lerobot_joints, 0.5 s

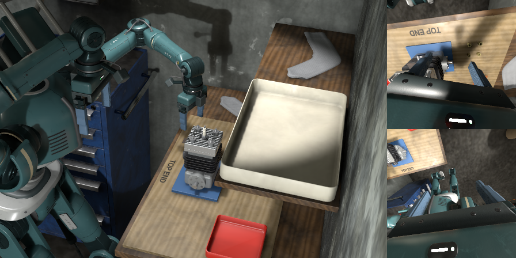R joints 164 32 -117 89 -31 110 -128, 311 -166 527, 0 0 -100, 0 -100 0, 110. L joints 116 74 -114 113 -84 88 18, 401 354 180, 2 0 -100, 33 94 1, 88. Torso joints 421. Base. Camera 799 -1071 1240, -21 77 -60, 96 29 3
{"right_j1.pos": 163.7, "right_j2.pos": 32.1, "right_j3.pos": -116.9, "right_j4.pos": 88.6, "right_j5.pos": -30.8, "right_j6.pos": 110.3, "right_j7.pos": -127.5, "right_grip.pos": 100, "left_j1.pos": 115.7, "left_j2.pos": 73.6, "left_j3.pos": -113.6, "left_j4.pos": 112.8, "left_j5.pos": -83.6, "left_j6.pos": 87.7, "left_j7.pos": 18.5, "left_grip.pos": 80, "t1.pos": 420.8, "forward.pos": 0.0, "left.pos": 0.0, "turn_left.pos": 0.0}

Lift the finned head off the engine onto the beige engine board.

{"right_j1.pos": 163.7, "right_j2.pos": 32.0, "right_j3.pos": -116.9, "right_j4.pos": 88.6, "right_j5.pos": -30.8, "right_j6.pos": 110.3, "right_j7.pos": -127.6, "right_grip.pos": 100, "left_j1.pos": 118.8, "left_j2.pos": 58.2, "left_j3.pos": -108.5, "left_j4.pos": 105.6, "left_j5.pos": -74.1, "left_j6.pos": 91.6, "left_j7.pos": 43.4, "left_grip.pos": 100, "t1.pos": 420.9, "forward.pos": 0.0, "left.pos": -0.1, "turn_left.pos": 0.0}
